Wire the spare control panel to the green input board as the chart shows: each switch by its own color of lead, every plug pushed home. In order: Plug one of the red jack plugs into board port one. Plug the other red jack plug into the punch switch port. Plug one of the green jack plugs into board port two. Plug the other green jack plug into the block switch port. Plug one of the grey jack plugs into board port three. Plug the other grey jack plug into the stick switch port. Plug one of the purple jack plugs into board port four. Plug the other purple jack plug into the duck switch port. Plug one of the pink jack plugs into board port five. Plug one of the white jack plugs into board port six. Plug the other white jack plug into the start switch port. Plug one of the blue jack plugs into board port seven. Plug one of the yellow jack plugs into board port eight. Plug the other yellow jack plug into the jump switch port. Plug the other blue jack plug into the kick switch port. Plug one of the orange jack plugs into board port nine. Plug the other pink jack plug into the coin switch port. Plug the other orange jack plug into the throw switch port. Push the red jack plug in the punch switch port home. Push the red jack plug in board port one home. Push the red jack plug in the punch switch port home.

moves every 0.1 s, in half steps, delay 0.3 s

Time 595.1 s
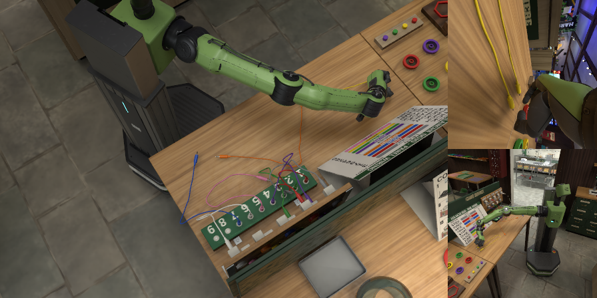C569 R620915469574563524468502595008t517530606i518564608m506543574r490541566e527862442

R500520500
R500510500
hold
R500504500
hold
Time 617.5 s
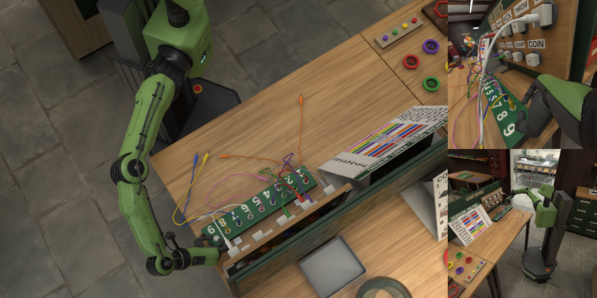C569 R464906332527571565593497464008t517530606i518563608m506544568r490542560e408854373

R416476541520478495500
R450484531514484497500m500500501
R483494515
hold
hold
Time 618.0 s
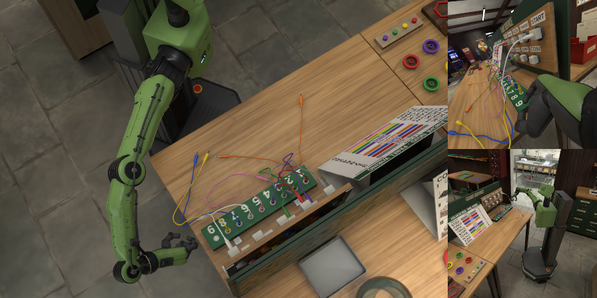C569 R441898337521562576597497476009t517530606i518564608m506544574r490541565e405858374

hold
hold
B496500501
B485500503
B469500507
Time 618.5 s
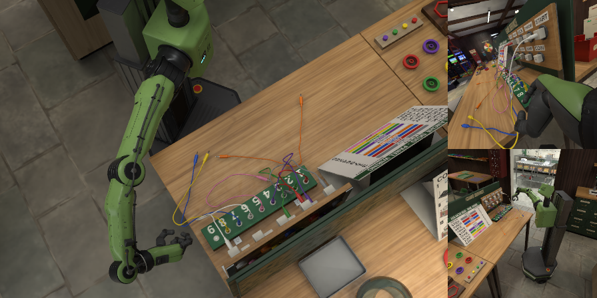C569 R440898338519561577598497478009t517530606i518564608m506544574r490541566e405858374

B455500510
B447499512
B444499513
B448499511
B457500508
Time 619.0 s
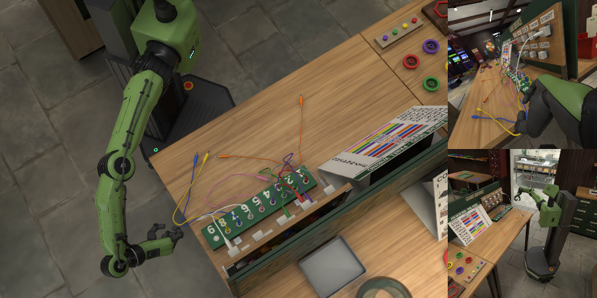C569 R428898345517561578598497481009t517530606i518564608m506544574r490541566e393858380

B470500506
B486500504
hold
hold
hold
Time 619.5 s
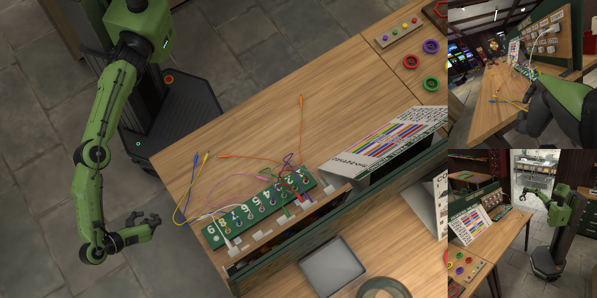C569 R414898353515561578599497484009t517530606i518564608m506544574r490541566e379858387

R496498502
hold
hold
R513510519491482487500
R525516539484464471500
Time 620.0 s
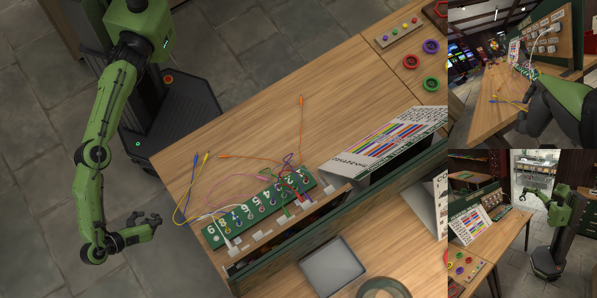C569 R415898353515561578599497484009t517530606i518564608m506544574r490541566e379858387

R533512548482456465500
R537504548482456463500
R539496550484456463500
R539492550484456463500
R539494550484458463500
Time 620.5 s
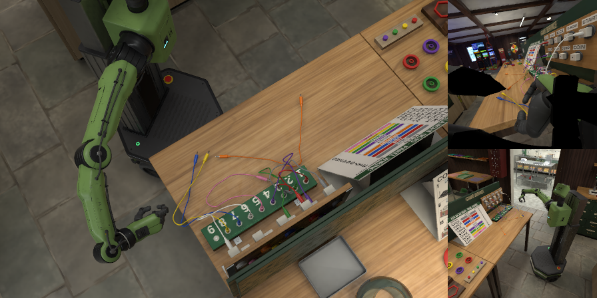C569 R421901360508567574597478510009t517530606i518564608m506544574r490541566e379858387

R537498552484458463500
R533506552484458463500
R531512550484458463500
R533514550483460461500
R535514552485460461500
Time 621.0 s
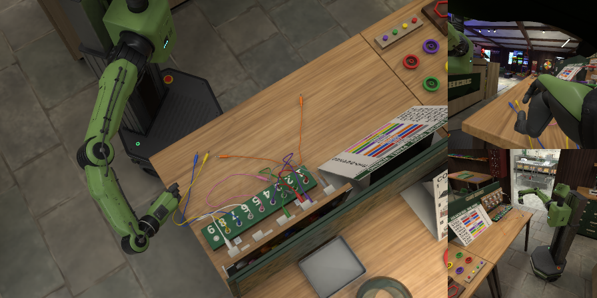C569 R431900373504576564572453551009t517530606i518564608m506544574r490541566e383853386

R535512552485460461500
R537510552485458461500
R541512551483458461500
R541512551485458461500
R541514551485458459500
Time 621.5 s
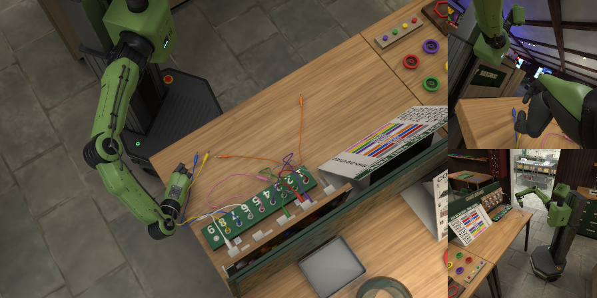C569 R441904386510583555528445579009t517530606i518564608m506544574r490541566e390846386

R543516551485458459500
R543516549485460461500
R541516547487460461500
R539516546488460463500
R535512540490464469500
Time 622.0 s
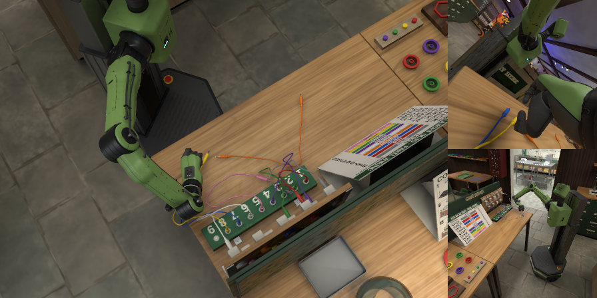C569 R452908400520585549475456586009t517530606i518564608m506544574r490541566e405836388

R522506525493480480500
R507502508497494492500
hold
hold
hold
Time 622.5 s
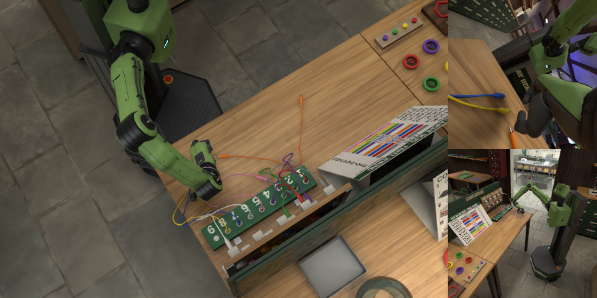C569 R461911409529583548443474578009t517530606i518564608m506544574r490541566e418829393

hold
R498508500508498473500
R494518498515496447500
R490528497516496437500
R492534499510498441500
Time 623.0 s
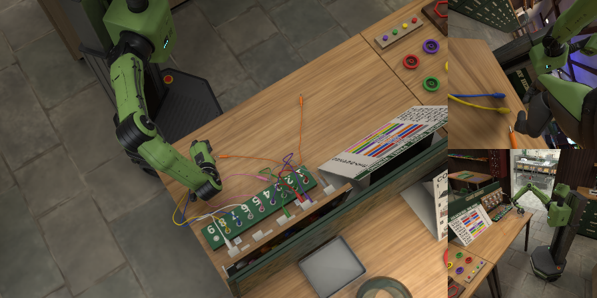C569 R461911409530582549442475578009t517530606i518564608m506544574r490541566e418829393

R496536500502500464500
R500532502497502486500
R502526502494502496500
R500520500
R500512500
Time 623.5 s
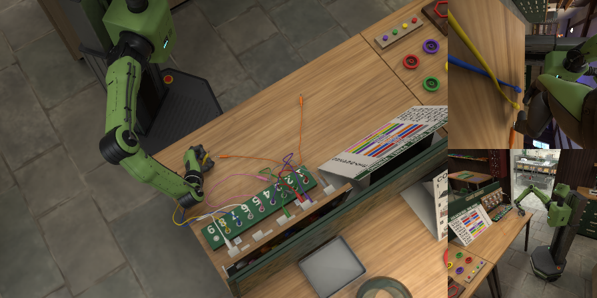C569 R460919409561557555434498575009t517530606i518564608m506544574r490541566e405839388

hold
hold
Rt501500501
hold
Rt502500501i500500501
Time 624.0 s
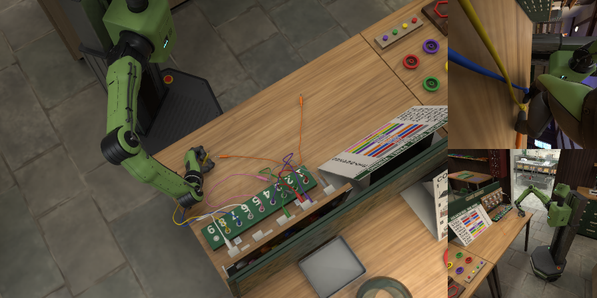C569 R460922409562558554435500576009t516530606i518564607m506544574r490541566e405840388

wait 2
Rt501505500i500495500
R500504498
Ri501495500
Ri501495500
Ri501494500
Rt501500499i501496498
Rt501508495i502489494m500500498r500500498
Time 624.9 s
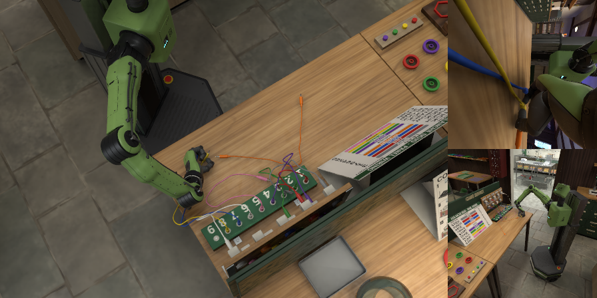C569 R460922409562558554434500576004t517534606i518562608m506544574r490541566e405840388

R502504498t502515491i504483489m500500497r500500497
Rt503516490i504483489m500500497r500500497
Rt502517491i504482489m500500497r500500497
R500500498t502517490m500500497r500500497
R500498498m500500497
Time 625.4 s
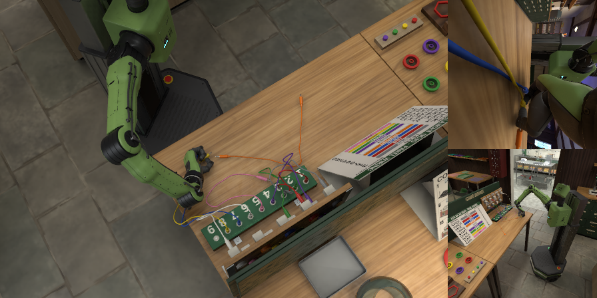C569 R460922409562558554435499576000t517536605i518559607m506544572r490541564e405840388

R502490500502500502500i504481488m500500497r500501497
R500476500504498502500t502515491i504483489m500500497
R500456502508496501500t502511494i503487492m500500497r500501497
R500446500510496501500t501507496i502491494m500500497
R500462500i502491495r500501498
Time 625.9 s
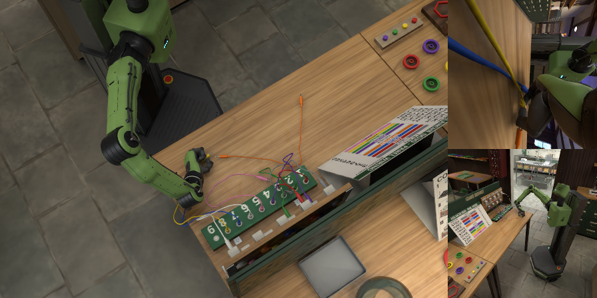C569 R461921409561558554435499576000t518537605i518559608m507544567r490541559e405839388

Rm500501498
hold
hold
R514484475498524502500t500505498i501493496
R533466448498546504500t500504498i501494496
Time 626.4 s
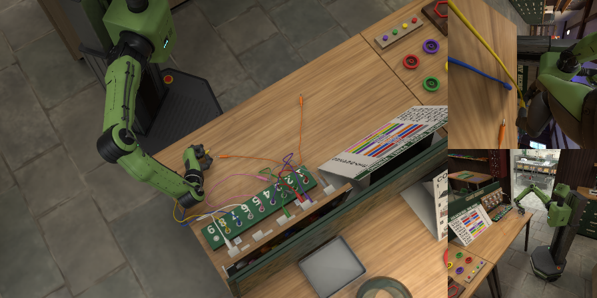C569 R461912409560555558433494574000t518536605i519558608m507544563r490543556e403837388

R542456435498556506500i501495497
R548452435501558510500i501494497
R554450432503560510500t500505497i501493496
R556450430503560508500t500506497
R554452430503560508500i501492496
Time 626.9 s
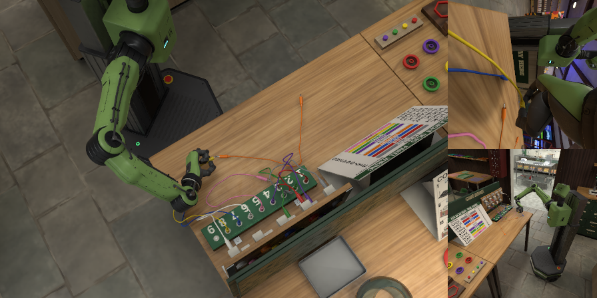C569 R468905397573558536460493591001t518536605i519558608m507545562r490543556e390840388

R556452434503560508500t501508496i502492495
R556454436501560508500
R554456440501560508500t501509496i502490495
R552462443498560506500
R551470445494558506500
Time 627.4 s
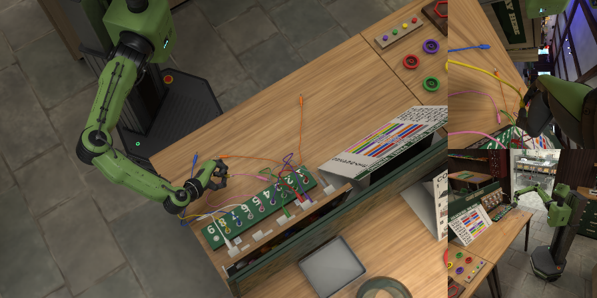C569 R480893379577564500509489599001t518536605i518558608m507545562r490543556e386839389

R548488443484554507500
R544506439474548508500
R542518431467542516500
R545522425467538524500
R550520429472530526500
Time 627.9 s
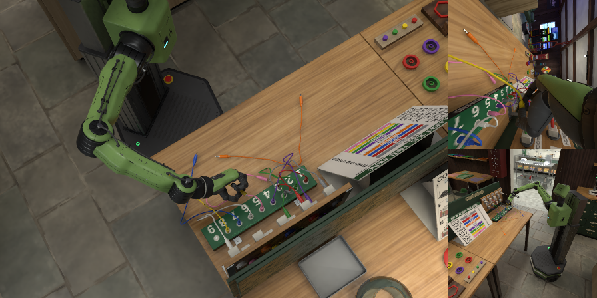C569 R494885360559567455562498578001t518536606i519558608m507545562r490543556e393827392

R548516441479522521500
R532512466489512513500
hold
R500502500t501507497i501492495
Rt500504499i500495497
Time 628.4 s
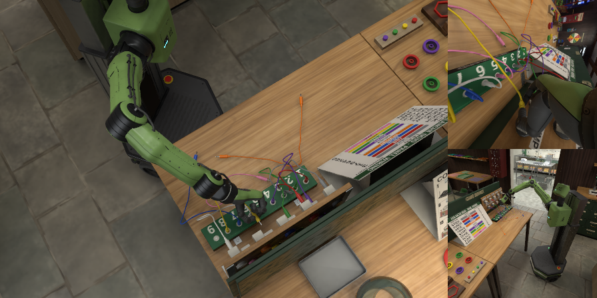C569 R503888342532563429579525557001t518536606i519558608m507545562r490543556e416819398

Rt500503499i500496497
Rm500500501
Rr500500501
Ri501496498
hold
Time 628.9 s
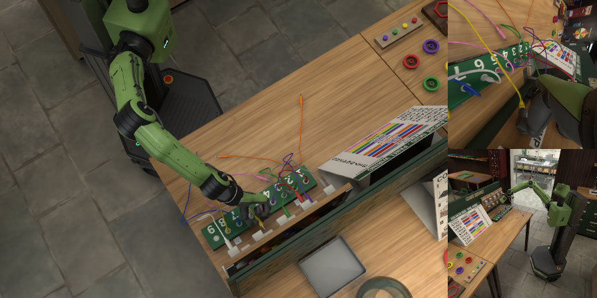C569 R504889340529562427579527555001t518535606i518558608m507545562r490543556e419819398

hold
hold
hold
hold
hold
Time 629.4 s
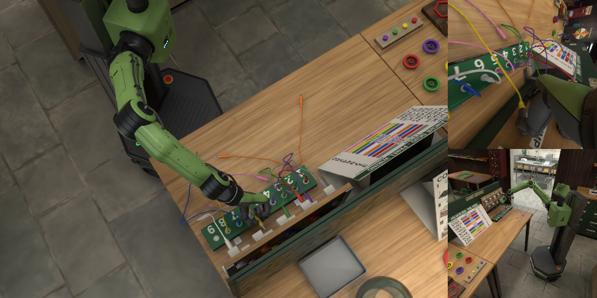C569 R504889340529562427579527555001t518535606i519558608m506545563r490543556e419819398

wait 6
R506500496502506500500
R512500493504510500500
R512500493502508500500
R507500492
R505498492498502502500
R505500492498500504500
R506500494
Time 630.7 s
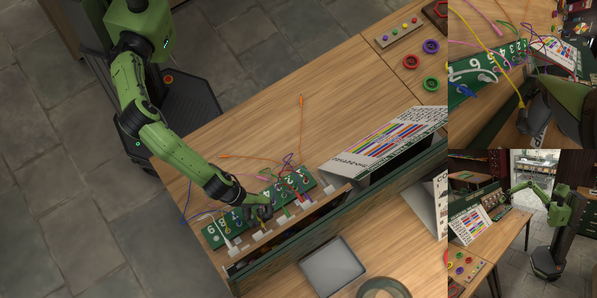C569 R506889339526563427582527551001t518535606i519558608m506545563r490543556e422819399

R504500494498500502500
hold
R502500498t501505498
Rt501506498i501495498
Rt501507497i501494497
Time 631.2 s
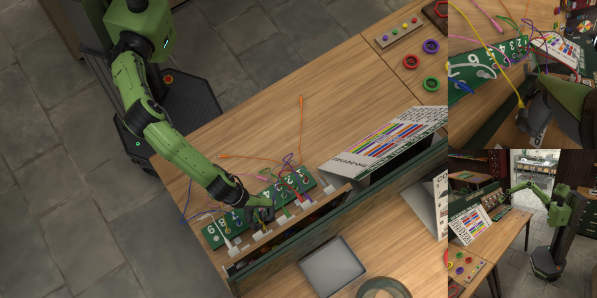C569 R507889337524563426581529550001t518535606i519557608m506545563r490543556e426820400

Ri501493496r500500499
Rt500509496i501491496
Rt500509495i501491495m500500499
hold
hold
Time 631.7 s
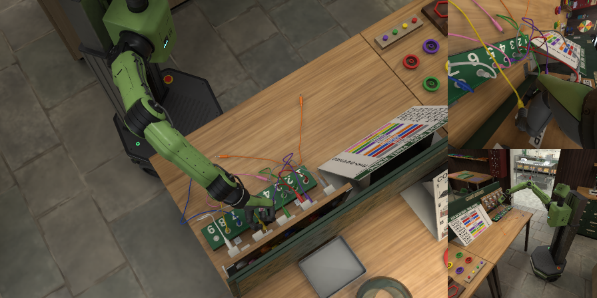C569 R507889337523562425581529550001t518536606i519558608m506545563r490543556e426820400

hold
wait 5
R504496494498500502500
R505494488t501515492i503487492m500500501r500500501
R505498488498500502500t502520488i504482488
R503502490498500502500
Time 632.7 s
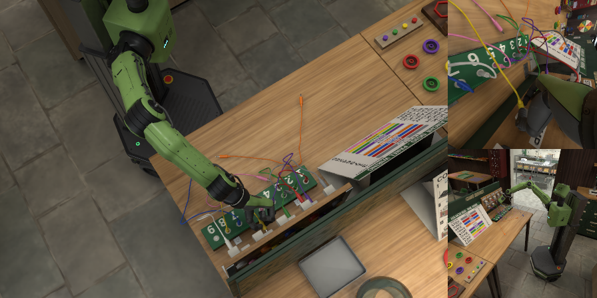C569 R507889337523562425581529550001t518535606i518557608m507545562r490543556e426820400

R503502490498500502500t502520487
R505502490498500502500r500500499
R505500490m500500499
R503500490
R503500492
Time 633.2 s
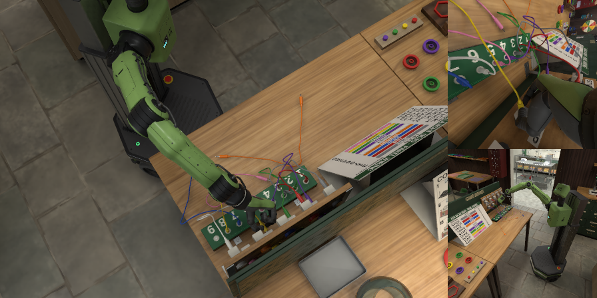C569 R508889336522562425580532550000t518536606i519557608m506545563r490543556e429821400

R503502492498500500500
R503502490
hold
R503502490500500500500
hold
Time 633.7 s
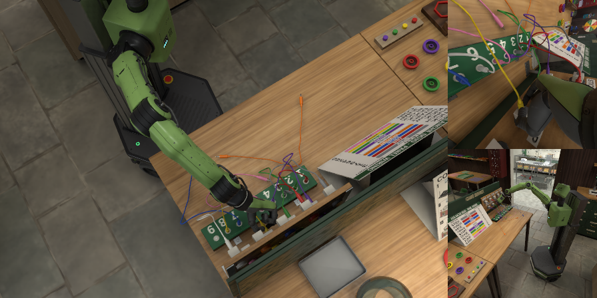C569 R508889335522562424580533550000t518536606i519558608m507545562r490543556e430822401

hold
R502504494500500500500t501515491i503485491
R502504500t500505497i501495497
R503490510504496498500t500499500i500501500
R499472522506492498500t500498500i500503500
R490458539506484500500t500496501i499505501
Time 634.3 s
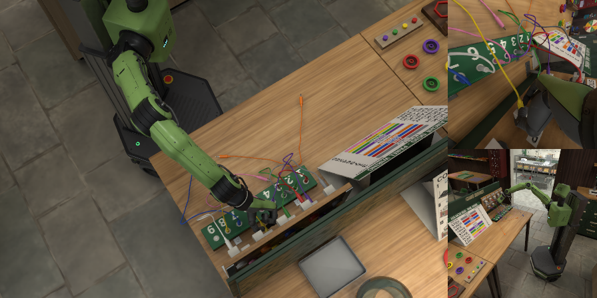C569 R509889335521562424580534550000t519536606i519557608m507545562r490543556e430822401

R479454551508474501500t500496500i499506500m500499503r500499503
R466464560510460507500t499497500m500499506r500498506
R456478567513450511500m500500507r500498507
R451492577517446513500m500500506r500499506
R447502584519446513500t500499500m500500505r500500504
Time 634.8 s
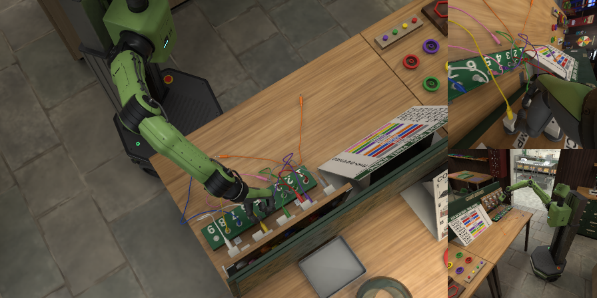C569 R507880344533566432571531564007t518532606i518563608m507544564r490542557e423816401

R443522582521446513500m500500504
R439542578521446513500r500500502
R439558574521444513500
R439568572521444513500
R439572574521446513500
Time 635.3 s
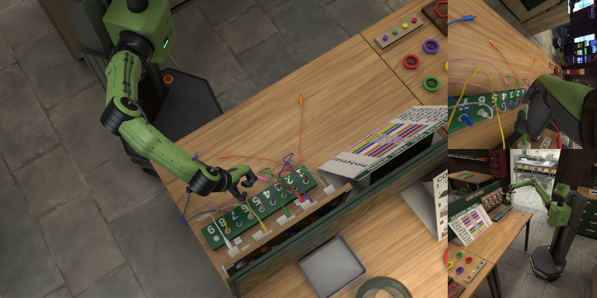C569 R493883368552579469524522595009t518530606i518564607m507544574r490541565e409816398

R441570578523446513500
R441564580523446513500
R443556582523446511500
R447548580523446511500
R451540579523446511500
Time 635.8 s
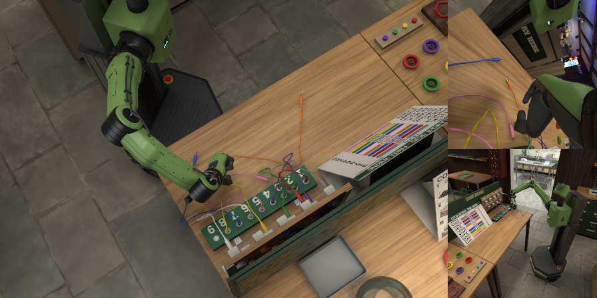C569 R479900387550586507478505597009t518530606i518564607m507544574r490540566e410822395

R453528579523446511500
R461518573523452511500
R475510546514470507500
R489504517506488502500
hold
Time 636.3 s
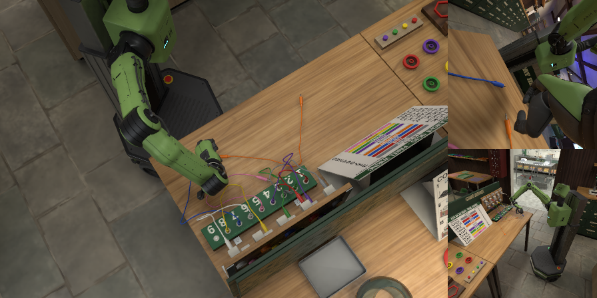C569 R465910410529584546435483574009t518530606i518564607m507544574r490540566e422825396

hold
hold
hold
B500500495
B500500482
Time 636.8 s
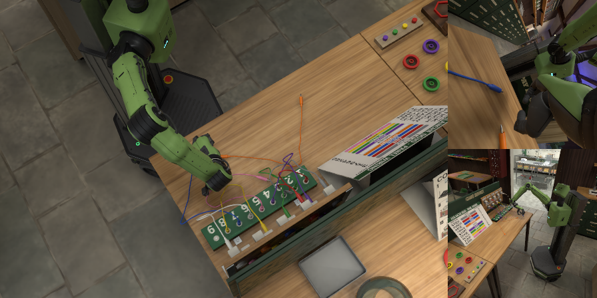C569 R463911414523582552429478567009t518530606i518564607m507544574r490540566e427825398

B500500466
B500500461
B500500471
hold
hold
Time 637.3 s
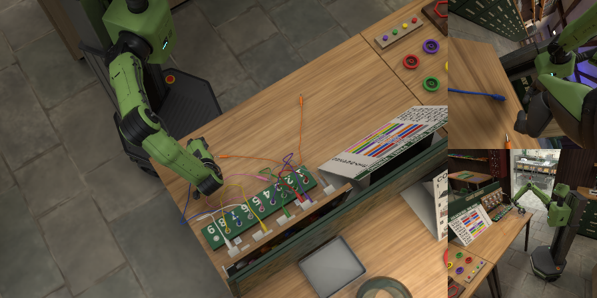C569 R456911410527582550433478571009t518530606i518564607m507544574r490540566e421825396

hold
hold
hold
hold
hold
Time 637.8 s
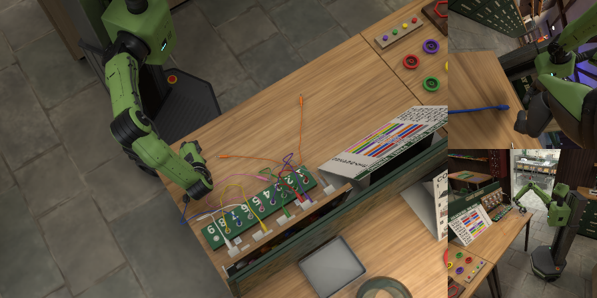C569 R453911408529582549436478574009t518530606i518564607m507544574r490540566e415825395

hold
hold
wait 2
R496504498507492486500
R494510498514484471500
R492518497516480463500
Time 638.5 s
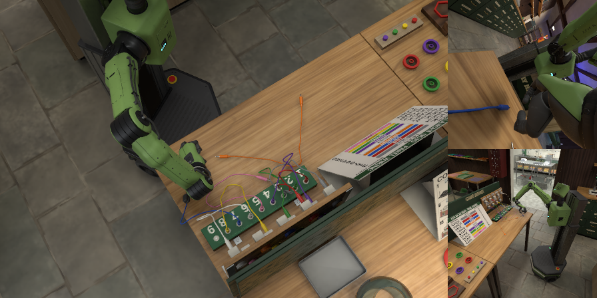C569 R453911408529582549436478573009t518530606i518564607m507544574r490540566e415825395

R492522497516480463500
R492524499514482465500
R492526499510484469500
R496530498505490480500
R498530500497496492500
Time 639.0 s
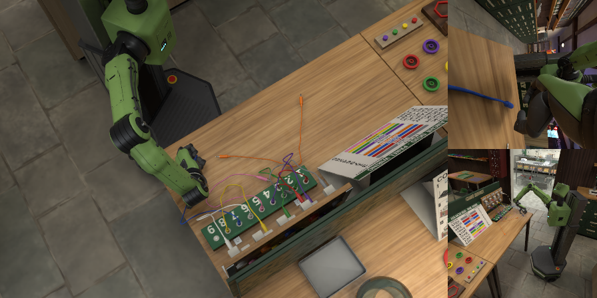C569 R451915408542564565420492559009t518530606i518564607m507544574r490540566e413831392

R502526500
R502520500496500500500
hold
R500504500
Rt501500501
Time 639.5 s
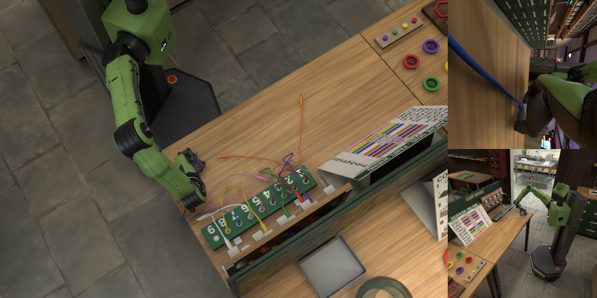C569 R450921408544560567417500555009t518530606i518564607m507544574r490540566e415835391

Ri500500501
R500504500500500500500
Rt501499502
Ri500499501
hold
Rt501503501i501496500
Rt501504500i501495500
Ri501495500
Rt501503500i501495500
Ri501495500
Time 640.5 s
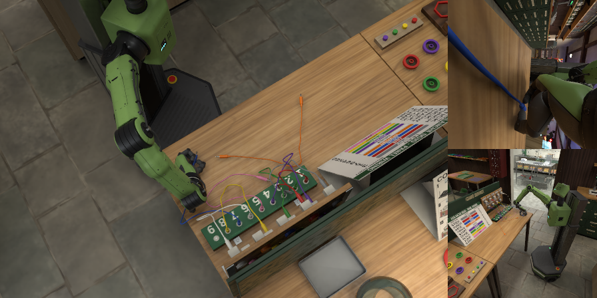C569 R450922408544560567417500555008t517531606i518564608m507544574r490540566e416835392

hold
Rt501501498i501496498r500500499
Rt502509495i502489494m500500498r500500497
R502504500t502516490i503483489m500500497
Rt502516491i504483489m500500497r500500497
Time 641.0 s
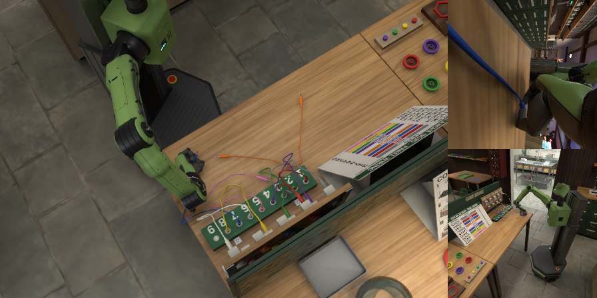C569 R450921408544560567417500555002t517535606i518560608m507544574r490540566e416835392

R500502498t502517490i503481488m500500497r500500497
Rm500500497r500500497
R500500500i504481488m500500497r500500497
R500490500502500500500m500500497r500501497
R500478498504502502500
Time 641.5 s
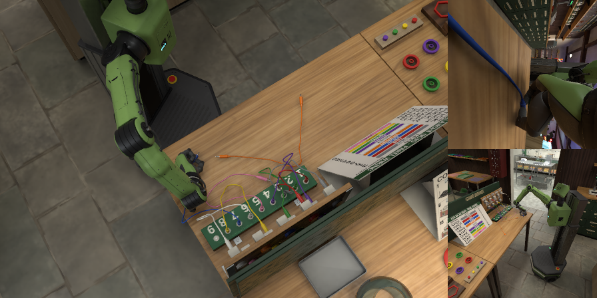C569 R450922408544560567417500555000t518536605i518559607m507544570r490541562e416835392

R500458500506502502500t501513492i503484490m500500497r500501497
R500446502506502502500t500509495i502488493m500500497
R500460502t500506497i502491495m500500497r500501498
R498486500502500500500m500501498r500501499
hold
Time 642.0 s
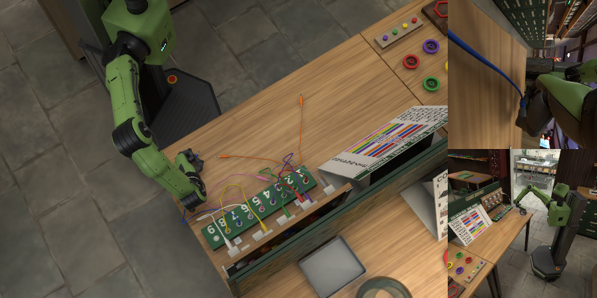C569 R451917408544558568417498556000t518536605i518559608m507544566r490542558e413833392

Rt500508496i501490494
hold
hold
hold
R499482488498524506500
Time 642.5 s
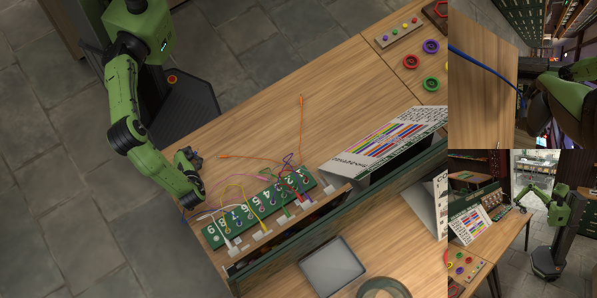C569 R450912408545557569417496556001t518536606i518558608m507545562r490543556e411831392

R500466476497548510500t501506497i502492495
R502458472501560512500t500505498i501492496
R506458472507560514500
R512454469513558515500t500504499i501494497
R518448463517556513500
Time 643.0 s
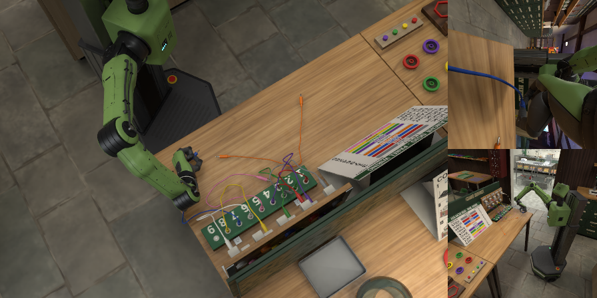C569 R451907404556560557432494573001t518536606i518558608m507545562r490543556e395832390

R523440454519558511500
R529434448521558511500t500505498i501494496
R532426442521556511500t500506498i501493496
R536420440521556513500t500507497i501492495
R536416440523556515500t501508497i502491495
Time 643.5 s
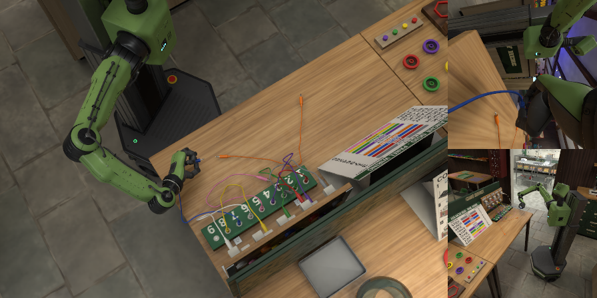C569 R455895394571562533476478595001t518535606i518558608m507545562r490543556e375839390

R534416440523556515500t501509496i502490494
R532418444523554515500
R531424450521552513500
R520452469512534507500
hold
